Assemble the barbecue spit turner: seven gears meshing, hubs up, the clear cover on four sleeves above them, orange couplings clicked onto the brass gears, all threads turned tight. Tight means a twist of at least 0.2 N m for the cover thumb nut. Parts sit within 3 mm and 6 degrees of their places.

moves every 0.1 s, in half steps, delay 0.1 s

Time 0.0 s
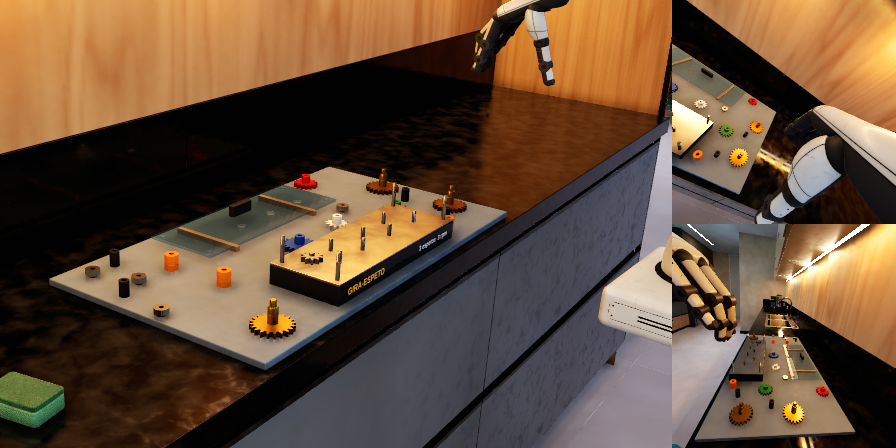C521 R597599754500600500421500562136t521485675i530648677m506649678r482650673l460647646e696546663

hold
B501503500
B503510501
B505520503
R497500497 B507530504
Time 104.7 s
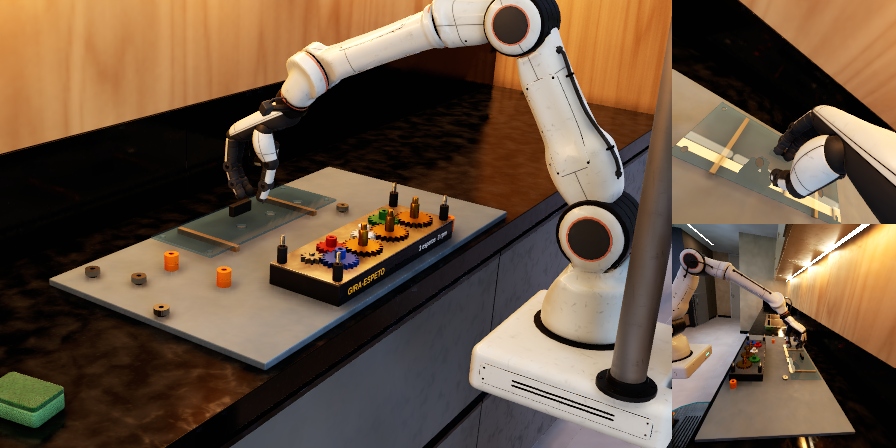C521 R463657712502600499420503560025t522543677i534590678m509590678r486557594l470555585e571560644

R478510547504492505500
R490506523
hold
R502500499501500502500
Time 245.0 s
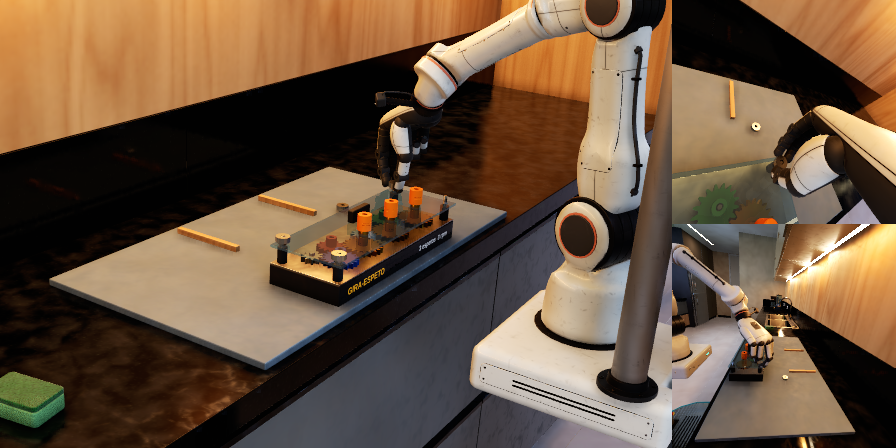C521 R537653725500600500476500597016t522548676i534585677m508586677r486557590l470556581e608545621

R501496502503562501500t501515496i499493498m500493498r500500496
R501496502502574499500r500501496l501501497
R499496503499586498500r500501496l500501497
R499498503499594498500r500501496l500501497
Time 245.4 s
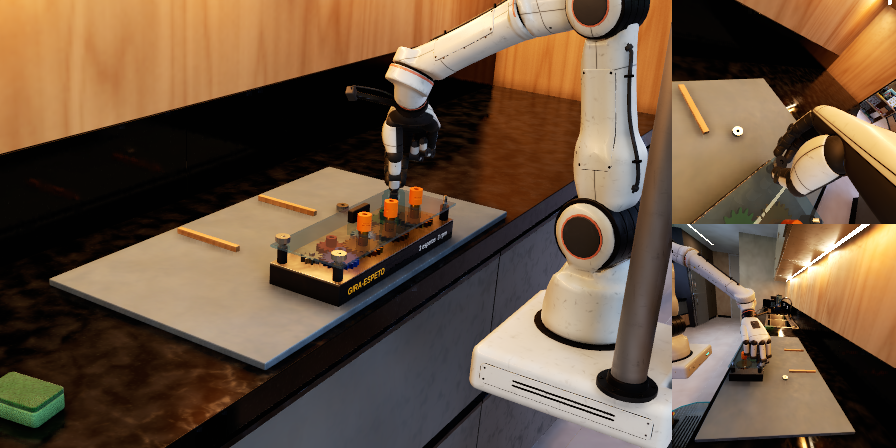C521 R537653726499600501529499596016t521547676i534585677m509585678r486558585l470558577e601546627

R499498503499598498500t502514496i499495499m500494498r499501496l500501497
R501496502499600498500t502513496i499496499m500495498r499501497l500501497
R501498504497604499500t502512497i499497499m500496498r499501497
R501498504497606499500t502510497m500496498r500502498
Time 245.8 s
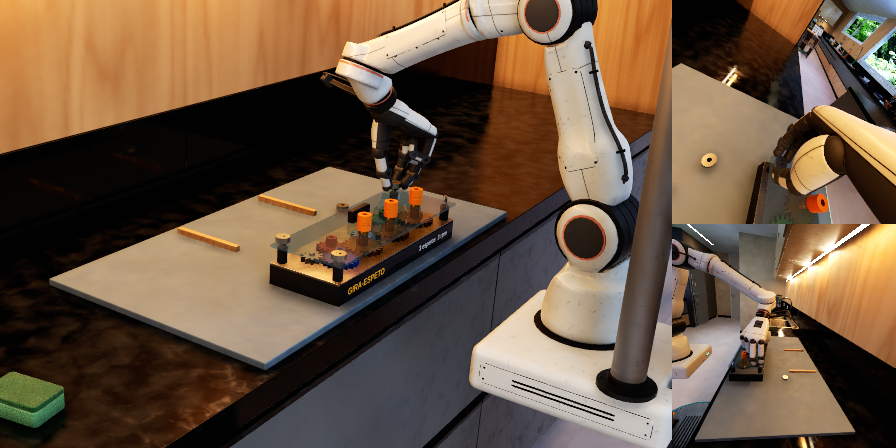C521 R537653726500600502587499550017t521547676i534584678m509585678r486559581l469559573e584553640

R501498504497610499500t502509497i499498499m500497498
R503498501497612499500t502508498r500502499
R503498503496614501500t502509497
R503498501497616503500t503514496i499496498m499494497
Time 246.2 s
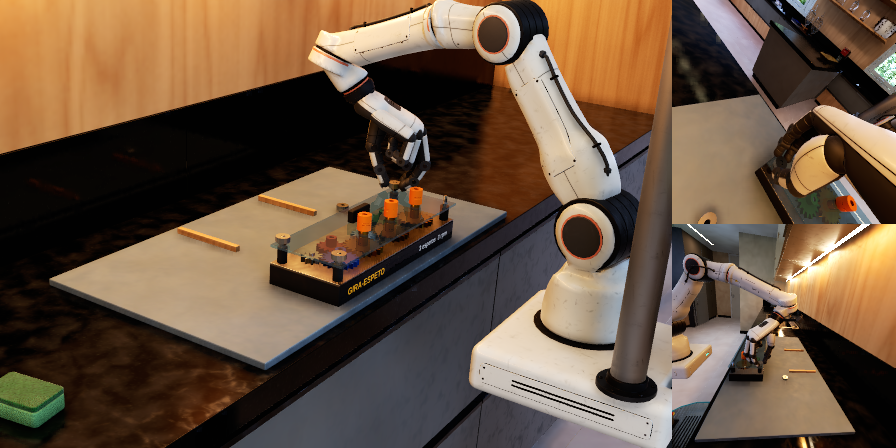C521 R537653726501600502595499470017t521547676i533585678m509586678r486561580l469559572e573566657

R503498501497614503500t503516495i499494498m499493497
R504498500497606503500m500492497
R504498500497596503500t501509497i499496499m500495498
R504498499499576503500t500501500i500499500m500499500
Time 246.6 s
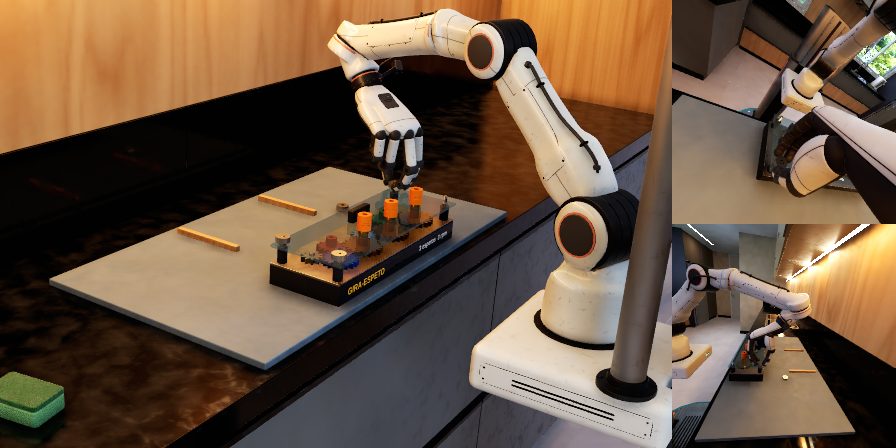C521 R537653727502600500544499410016t521548676i533585677m509586678r486561579l469559572e575573670

R502496499499542503500t500499500i500501500m500501500
R502496499500496504500t500498500i500502500m500502500
R499498498500454504500t501498500i500503500m500502500
R499498496501422502500t500497500i500503500m500502500
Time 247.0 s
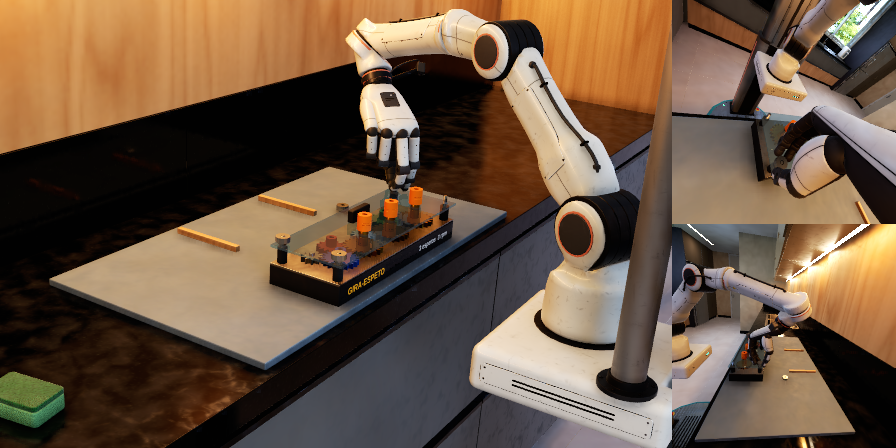C521 R537653727500600500543500410021t521546676i533588678m509589678r486561579l469559572e576573670

R499500498499404498500m500503500
R499500496499392498500t500498500
R499498496501386497500t500498500i500501500r500498503l500499502
R500496496501384497500i500501500r500497509l501497508
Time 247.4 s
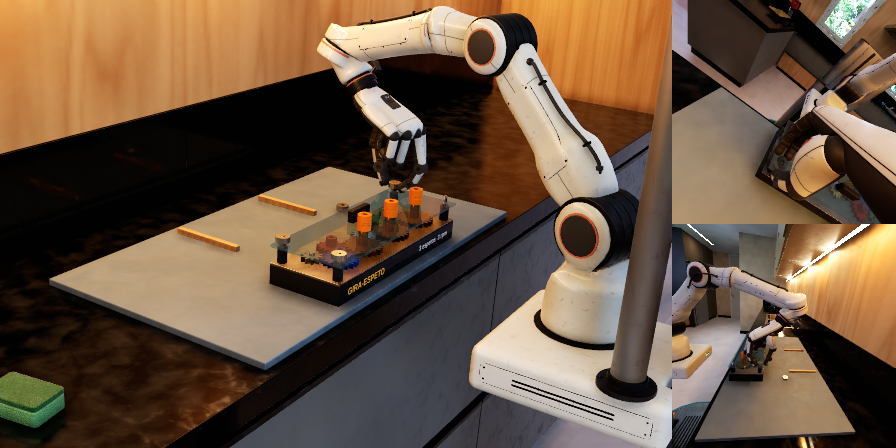C521 R537653727500600500594500465026t521543676i533590678m509592678r486560580l469559573e573567659

R500496496501384497500i500502501r500499507l500499506
R500498496502388499500r500499504l500499503
R500496496502390499500i500501500r500500503l501498504
R500496496502394499500t501499501
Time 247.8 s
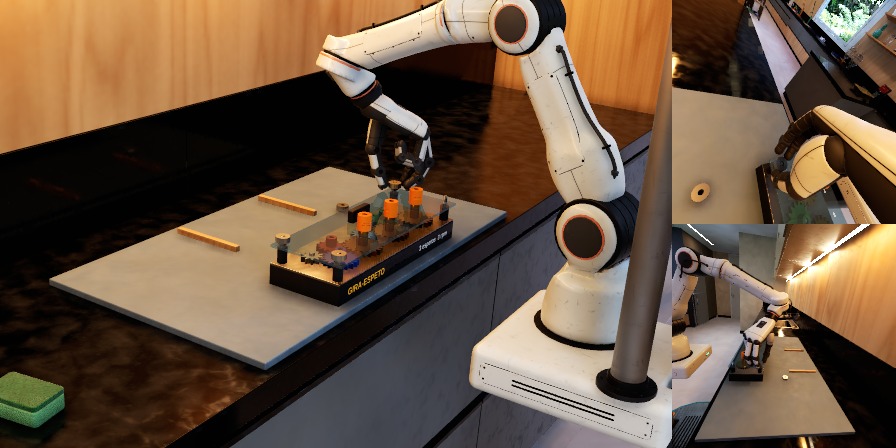C521 R537653726501600500589499546028t521542676i533592678m509592678r486558588l469556579e583554642

R500498496503396501500r500500503l501499505
R500498496503400501500r500500503
R502498495501402502500r500500503
R503498497501408502500t500506500i500496500m500495500r500499503
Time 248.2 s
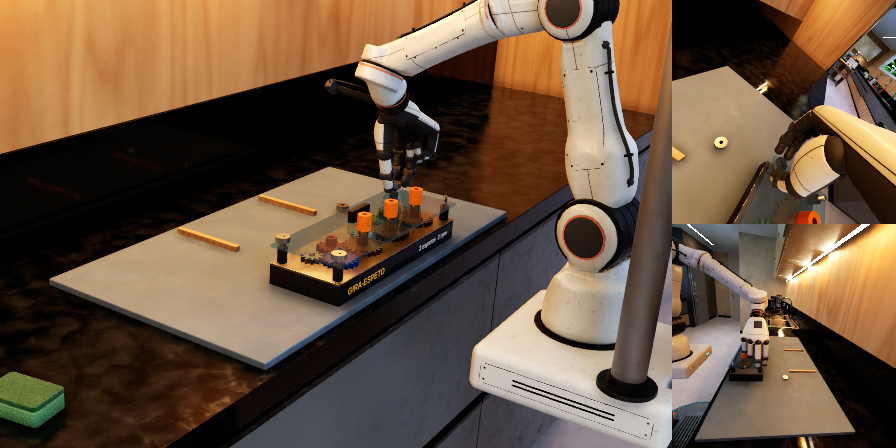C521 R537653726502600500532500595029t522541677i533592678m509592678r486558592l470555584e599546629

R503496497501418504500
R503496497501430504500t500506500i500496500m500495500
R504498499501440504500t500502499i500501500m500499499
R504498499501450504500t500507497i500498499m500497498r500500499l500500499
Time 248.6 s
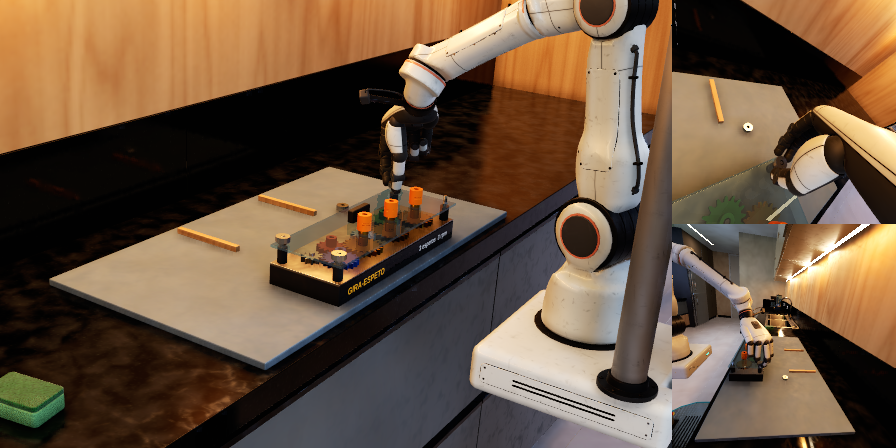C521 R537653725501600500478500597020t522546677i533588678m509587678r486557594l470555584e608545622

R503496501501468504500t501513495i499495498m500495497r500500496l501501496
R501496502501486504500t501517495i499493498m500493497
Rr500500496l501501496
Rt500515496r500500496l501501496
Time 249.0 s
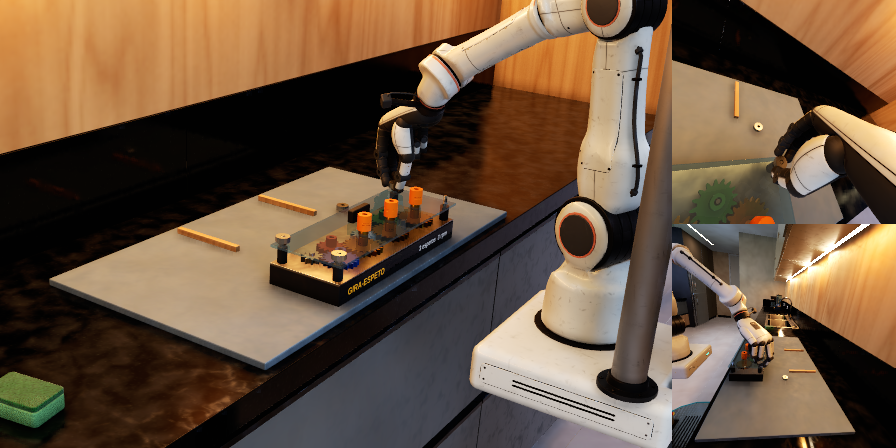C521 R537653725500600501463500593016t523548676i533586677m509586677r486557589l470556580e609545621

Rr500500496
R499496503500512500500r500501496l500501497
R499498503500528500500r500501496l500501497
R498498501500542500500
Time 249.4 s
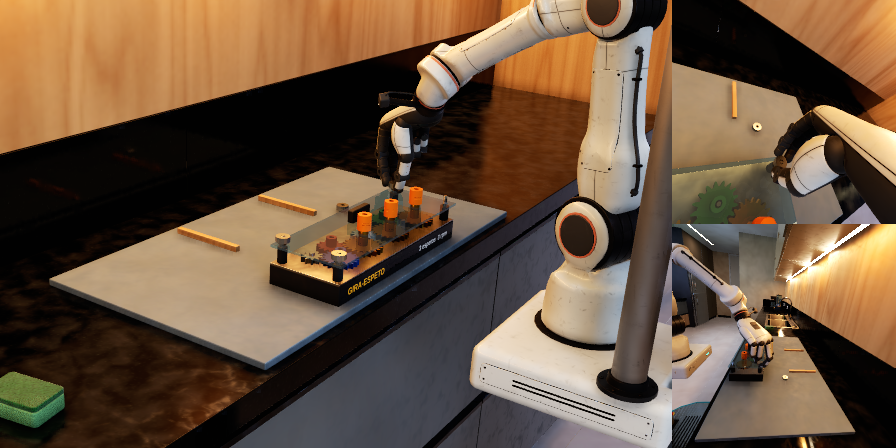C521 R537653725500600500472500596016t522548676i533586677m509586677r486558584l470558576e609545621

R499498503500558500500r499501496l500501497
R499498503500568500500
R499498503502578499500
R500498504502590499500r500502498l500501499
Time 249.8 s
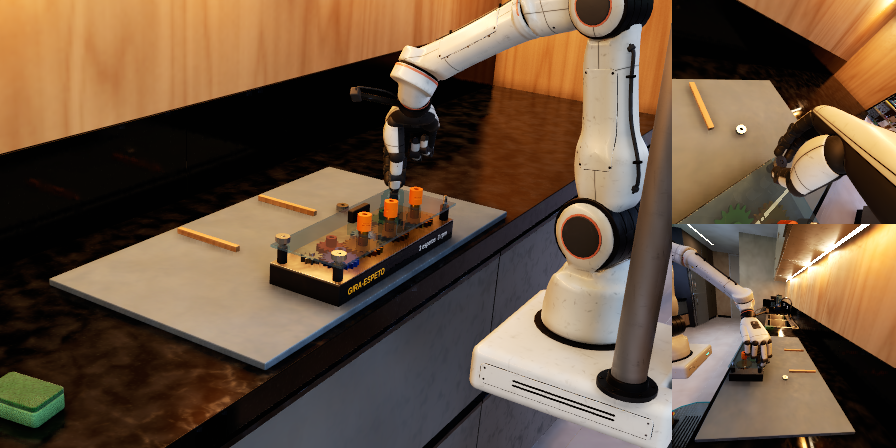C521 R537653725499600501520500598016t522548676i533586677m509586677r486558581l469559573e603546626

R500498504499598498500
R500498504499600498500
R501498504499602498500
R501498504497606499500
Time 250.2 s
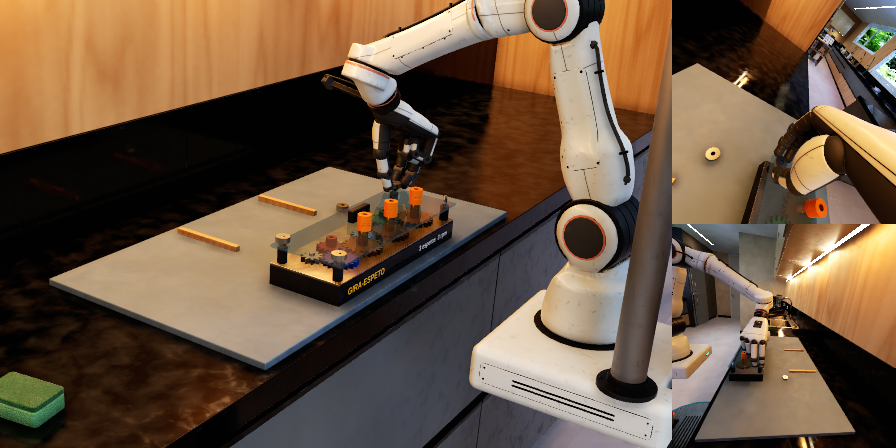C521 R537653726500600502581499558017t521548676i533585677m509586677r486560580l469560572e586551638

R501498504497608499500
R503498503497610499500
R503498503497612499500t502516495i499495498m500493497r499501499
R505498502498616501500
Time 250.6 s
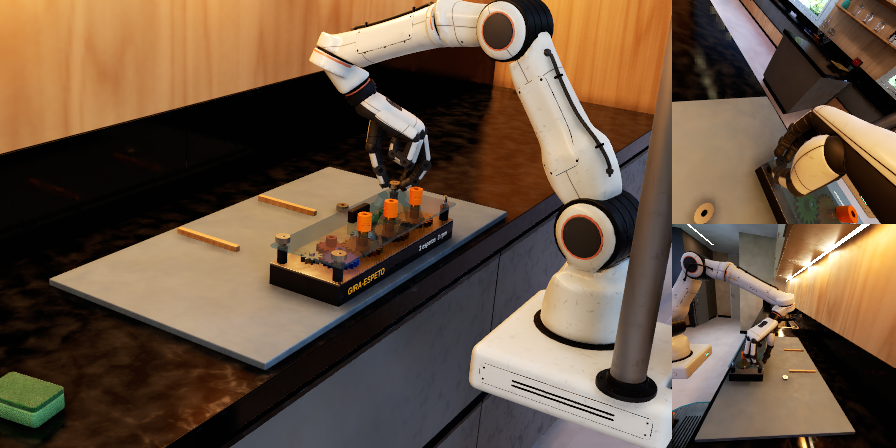C521 R537653726501600501598499480016t521548676i533585677m509586677r486560579l469560572e573564655

R505498502499616503500
R504498500497612503500
R504498500497604503500t502513496i499495499m499493498r500501500
R504496499499586503500t501506498i500498499m500497499
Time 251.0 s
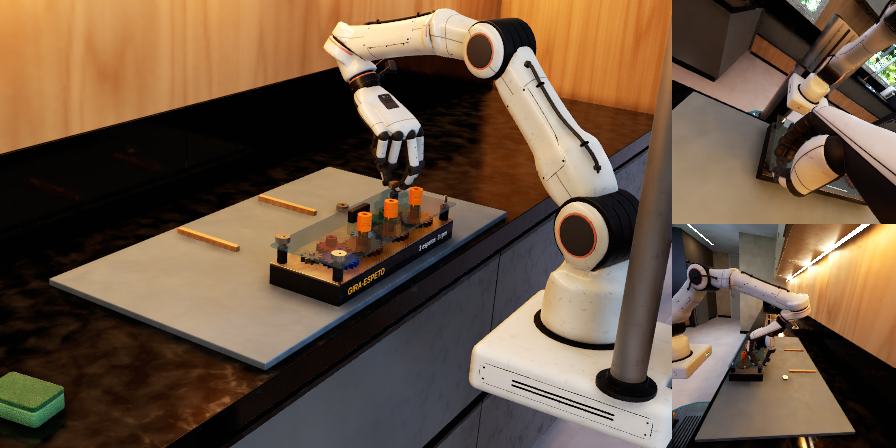C521 R537653727501600500552500415016t521548676i533586677m509587677r485561579l469560572e574573669

R504496499499564503500t500499500i500500499m500501500r500500499
R502496499499520503500t500499500i500501500r500499500
R502496499499476503500t500498500i500502500m500502500
R499498496499438503500t500498500i500503501m500502500
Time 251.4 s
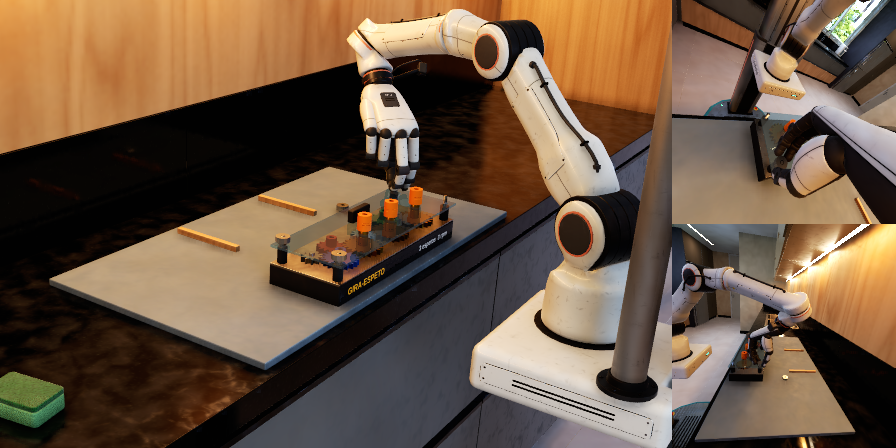C521 R537653727501600500536499407020t521546676i533587677m509589678r486560579l469560572e576573670

R499498496500412500500t500497500i500503500
R499498496502398499500t500498500i500501500
R499500496501388497500t500497500m500501500r500499502l500500503
R501498497501386497500i500501501m500501500r500498509l501497507
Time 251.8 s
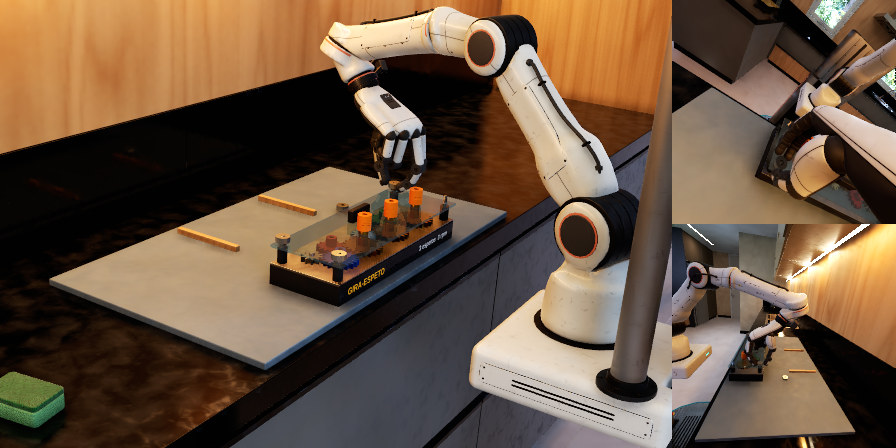C521 R537653727500600500589500455025t521543676i533589677m509590678r486560580l469560573e572568661

R501498497501384497500t501498500i500502501r500498507l500498505
R500496496502386499500m500501500r500499505l501497507
R500496496502388499500r500500503l500500504
R500496496502392499500l501500502
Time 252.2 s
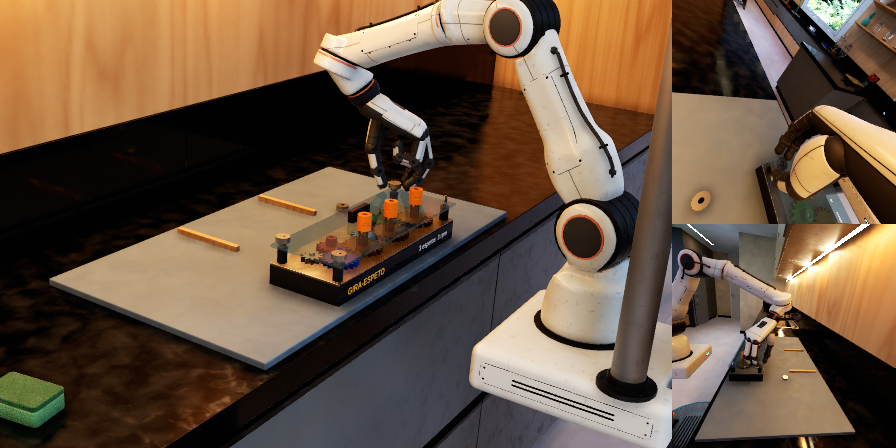C521 R537653726501600499593500538028t521541676i533591678m509592678r486558588l469556581e581555644

R500498496503396501500r500500503l501500502
R500498496503400501500r500500503
R503498497503400501500r500500503
R503498497503404503500t500501500i500499500m500498500r500500503l501499502
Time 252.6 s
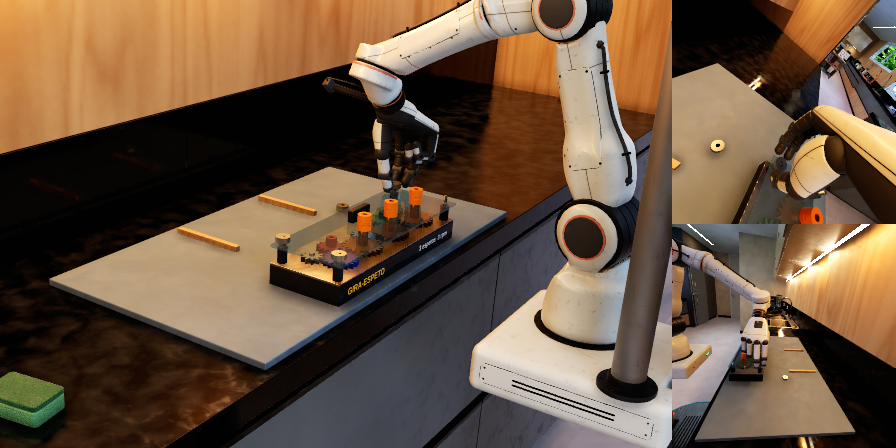C521 R537653726502600499541500591029t521542676i533591678m509592678r486558592l470556583e597547630

R503498497501412504500t500504500i500496500m500495500
R502496495501426504500
R503498497501436504500i500496500m500495500
R504498499501446504500t500503500i500497500
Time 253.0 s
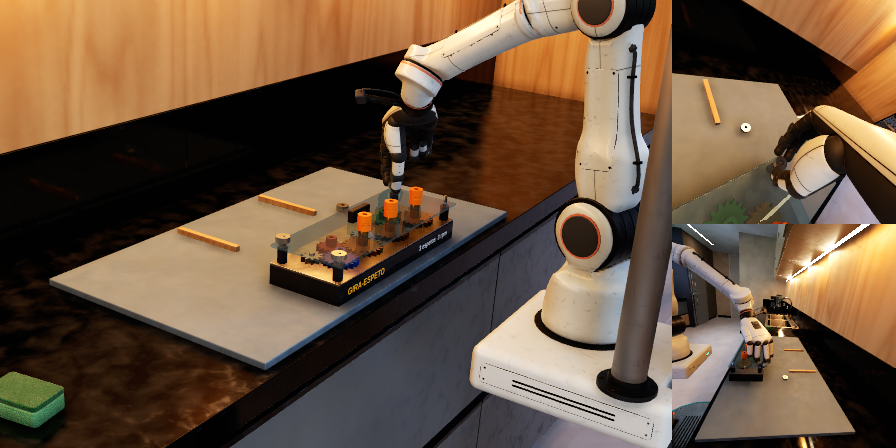C521 R537653725502600500482500598021t522545676i533587678m509587678r486557594l470555585e607545622

R503498501501462504500m500501500
R501498502501496504500m500498499
R502498499499528503500t500508498i499496499m500495498r500500497l500501497
R500500500498550501500t501514496i499494498m499492497r500500496l501500496
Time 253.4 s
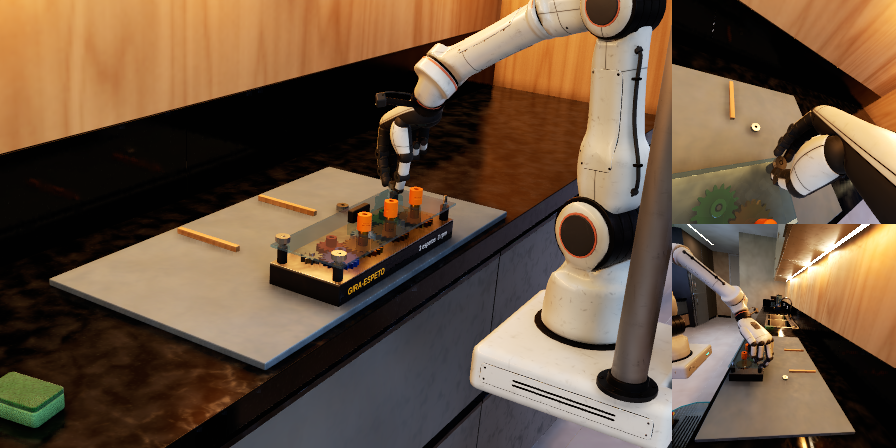C521 R537653726500600500476500597019t521546676i533586678m509586678r486557593l470555584e608545621

R500500500500564500500t502515495i499493497m499492497r500500496l501501496
R498498501502574499500r500500496l501501496
R499498503502584499500t502516495i499492498m500492497r500500496l501501496
R499498503499594498500r500501496
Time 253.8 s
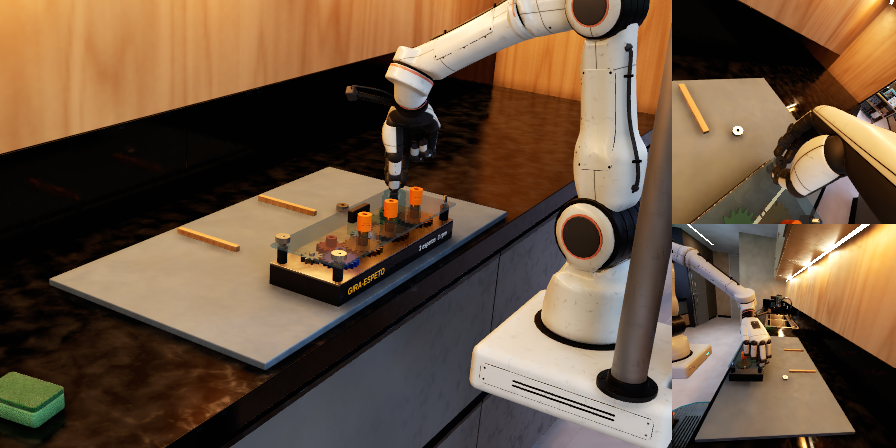C521 R537653726499600501529499596016t522547676i534584677m508585677r486557587l470557579e601546627

R499498503499598498500i499493498r500501496l500501497
R499498503499600498500r499501496l500501497
R499498503499604498500
R500498504497608499500r499501497l500501497
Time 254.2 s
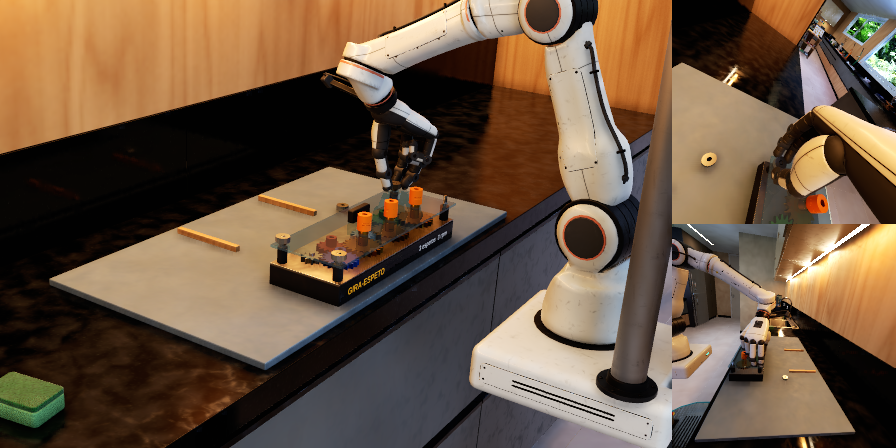C521 R537653726500600502587499550016t521547676i534584677m509585677r486558583l470558575e584553640

R501498504497610499500
R501498504498612501500
R503498503498614501500r500502498l500501499
R503498503498614501500
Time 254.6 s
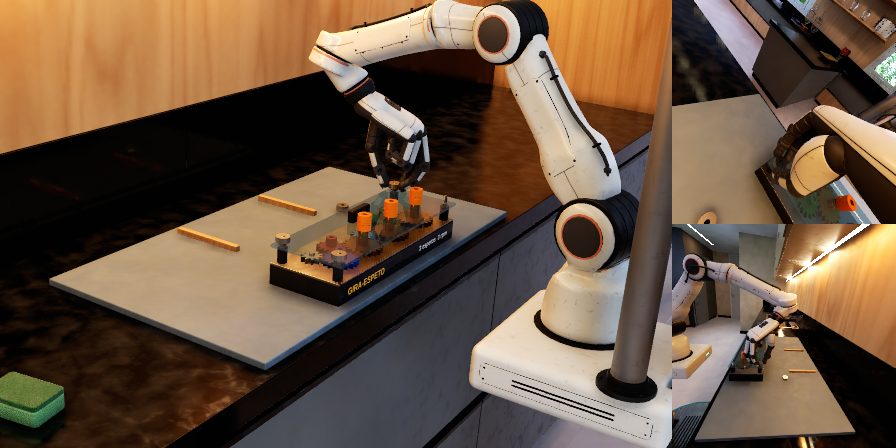C521 R537653726501600501595499469016t521547676i534584677m509585678r486559581l469559573e573566658

R503498503499612503500
R503498503499606503500
R504498500497596503500t502509498i499496499m500495498
R504496500497578503500t500501500i500499500m500499500
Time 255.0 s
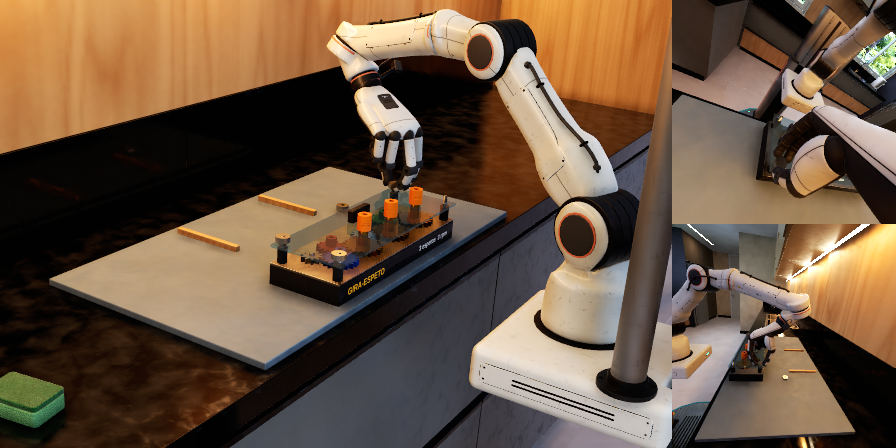C521 R537654726502600500545499411016t521547676i534584677m509585678r486560580l469560572e575574670

R503496501500552504500t500499500i500501500m500501500
R503498501501524504500t500499500i500502500m500501500
R502498499t501498500i500502500m500501500
Rt500497500i500502500m500502500
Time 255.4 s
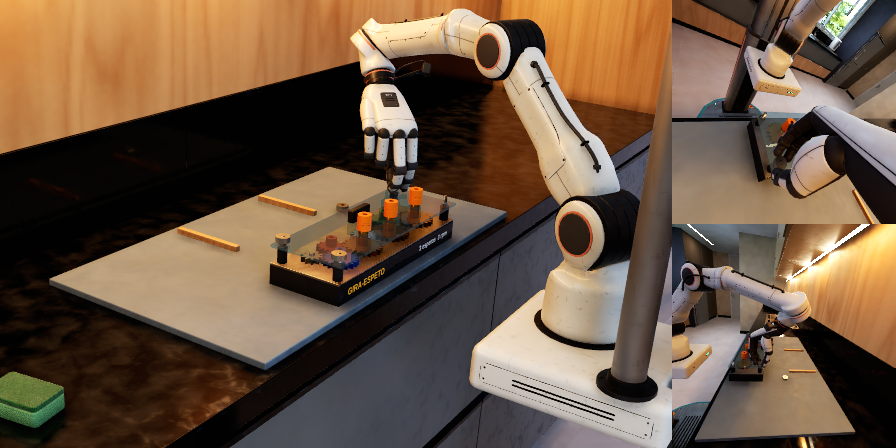C521 R537653727501600500523500403021t521545676i534587678m509588678r486560580l469560572e578573671

Rt500497500i500503500m500503500
Rt500499500m500503499
Rm500501499
R501498497500484500500t500499500i500502500m500501500r500497504l500500503
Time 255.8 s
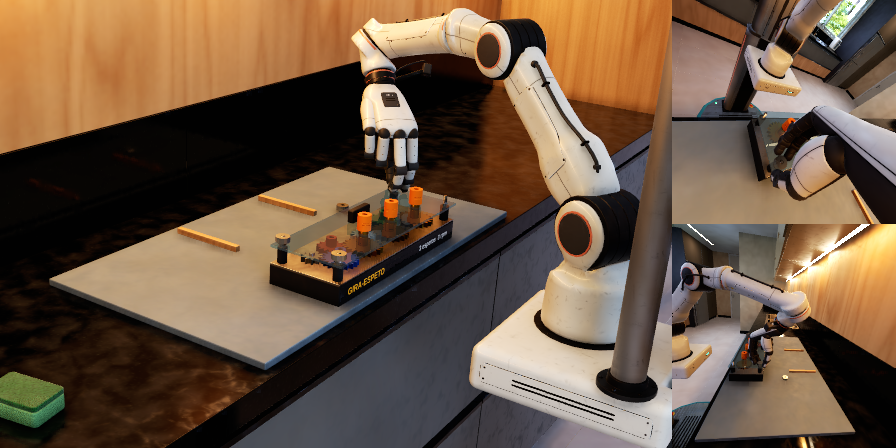C521 R537653727500600500523500403026t521543676i534589678m509591678r486560580l469560572e578573671

R501498497500460500500r500497509l501497507
R499498498500434500500t501498500r500497509l502495507
R499500498499412498500r500499504l501497506
R499498496501396497500r500500503l500500504
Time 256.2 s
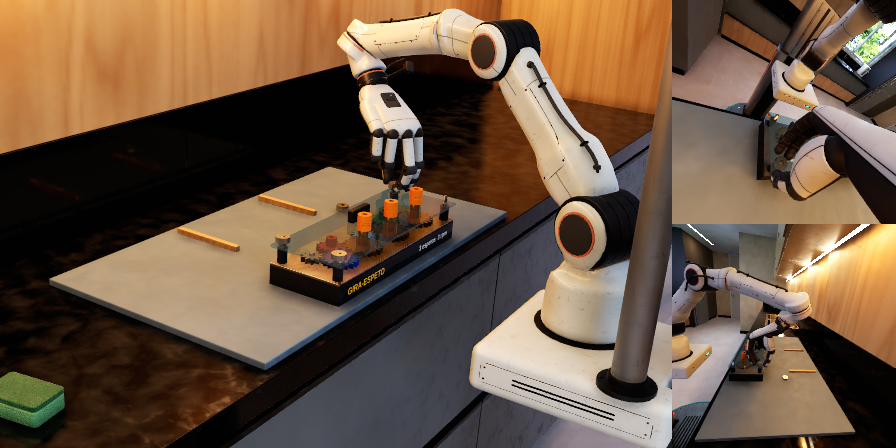C521 R537653727500600499564500423028t521541676i534591678m509591678r486557589l470555580e574572668

R499498496501388497500i499501500r500500503l500501504
R499496496501384497500l501500503
R500496496501386497500r500500503
R500496496504388499500r500500503
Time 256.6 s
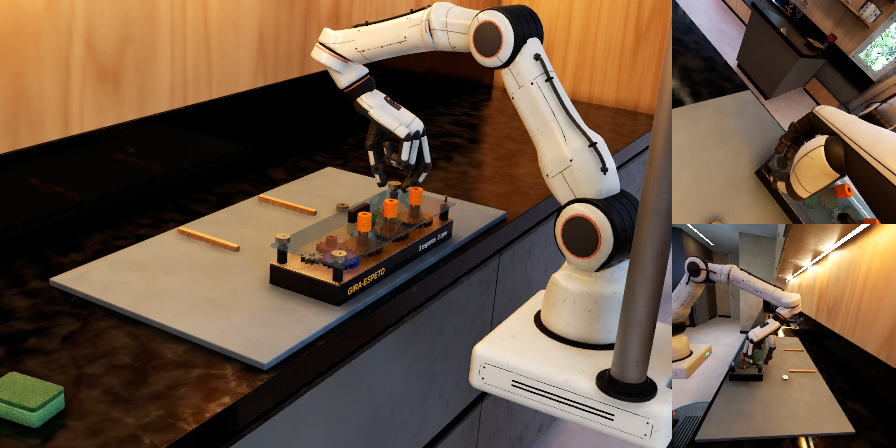C521 R537653727500600499600500496029t521541676i533592678m509591678r486557592l470556584e575562653

R500496496504388499500
R500496496502392499500
R501496497502396499500
R501496497503398501500
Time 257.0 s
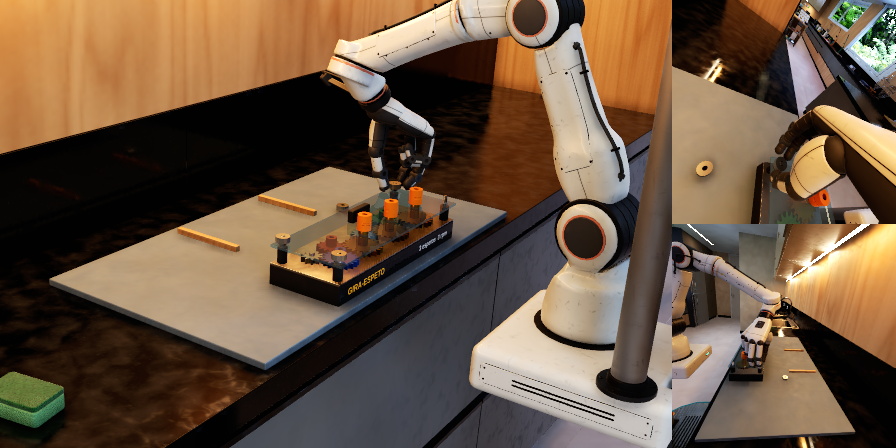C521 R537653726501600499572500570029t521541676i533592678m509591678r486557594l470556584e588550637

R500496496503400501500
R502496495503404501500t500501500i500499500m500497500
R503496497503414503500t500504500i500496500m500495500
R503496497501424504500m500495499
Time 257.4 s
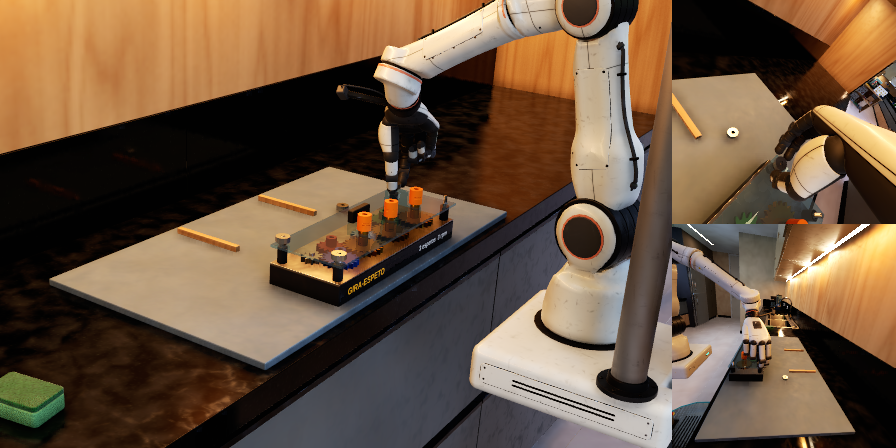C521 R537653726502600500508500600026t522542676i533591678m509589678r486557594l470556584e604545625

R501498497501436504500i500496500m500496499
R502498499501446504500t500503500i500496500m500499500
R503496501501460504500
R503496501501492502500i500500499m500498499r500501499
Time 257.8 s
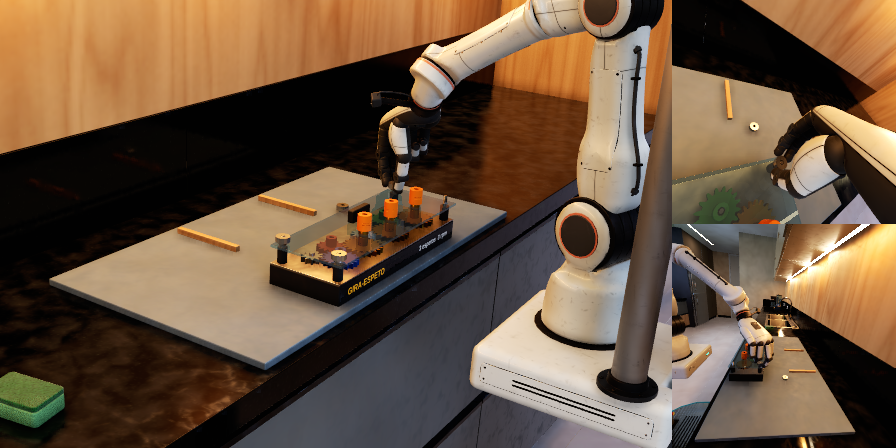C521 R537653726501600500467500595020t522545676i533586678m509587678r486557594l470556584e609545621

R502498499501526502500t500508498i500497499m500495498r500501497l500500497
R499498498501548502500t501515496i499494498m500493497r500500496l501500496
R498498501500562500500t502515495i499493498r500500496
R499498503500572500500t502515496i499492498m499491497r500500496l501501496
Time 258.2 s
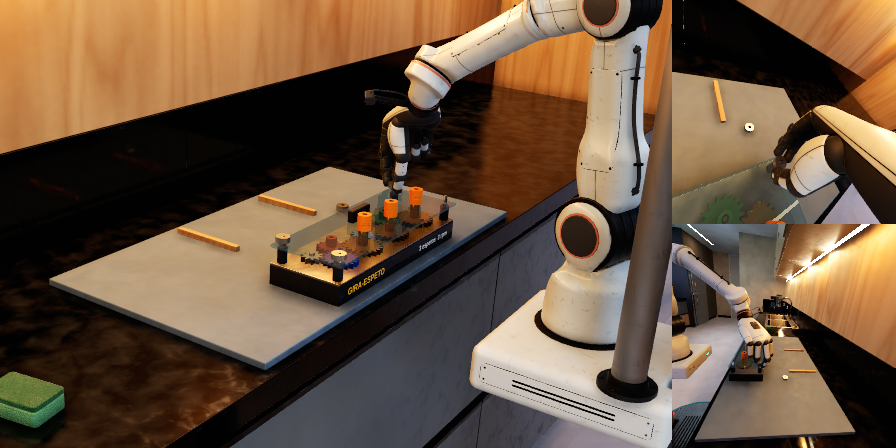C521 R537653726500600500497500600017t521547676i534586677m509586677r486557590l470556581e606545623

R499498503502584499500r500500496
R499498503501592497500t502516495r500500496l501501497
R497498503499598498500m500494498r500501496l500501497
R497498503499600498500t502515495m500495498r499501496l500501497
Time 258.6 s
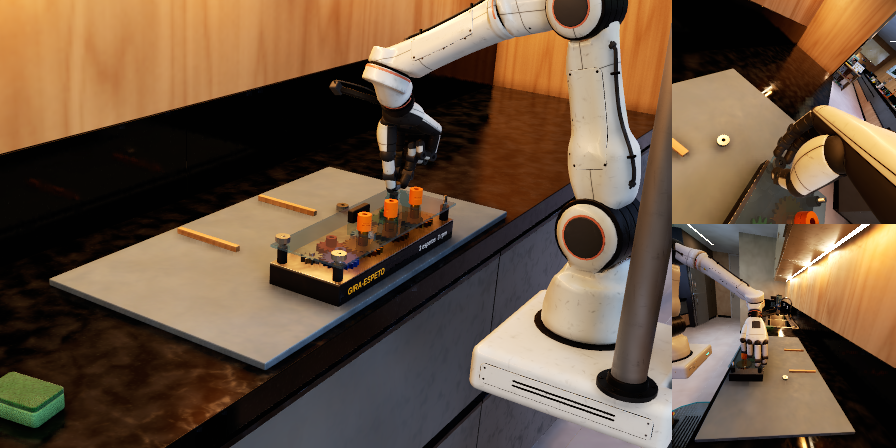C521 R537653726499600501561499579016t521546676i534584678m508584677r486557585l470557577e593548633

R499498503497600499500
R500498504497606499500t503514496i498495498r499501497l500501497
R501498504497612499500r500501497
R501498504497614499500t504515496r500502498l500501498
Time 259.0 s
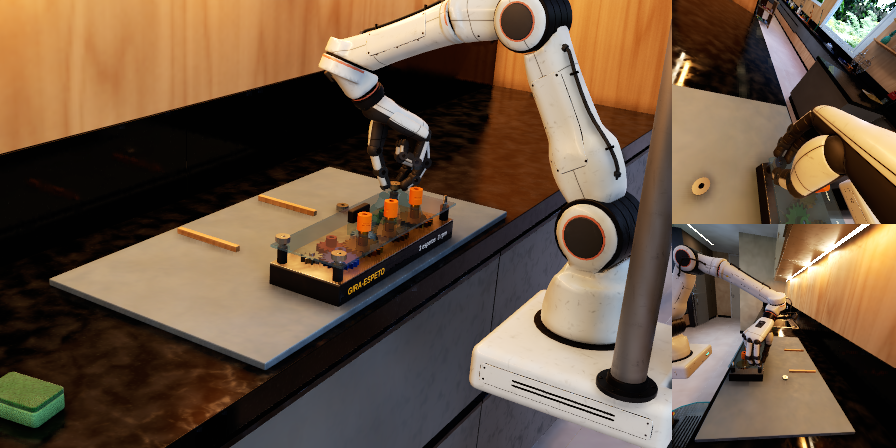C521 R537653726501600501599499514016t520547676i533585677m508584678r486558581l469559573e577559648

R501498504498616501500t504516496i499493498r500502498
R503498503498614501500t503516495
R503498503498614501500m500493497r499502499
R505498502499608503500t503515496
